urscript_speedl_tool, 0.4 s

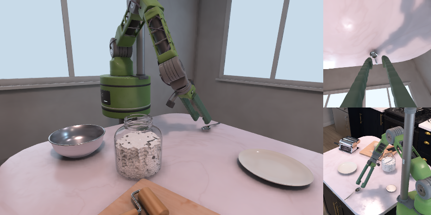R 196 255 794, 49 71 50, -71 0 70, 41. Camera 324, 1 26 97, 100 -2 0

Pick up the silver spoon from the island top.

speedl(in_tool([-0.011, -0.002, 0.018, 0.00, -0.04, 0.00]), a=5)
rq_move(181)
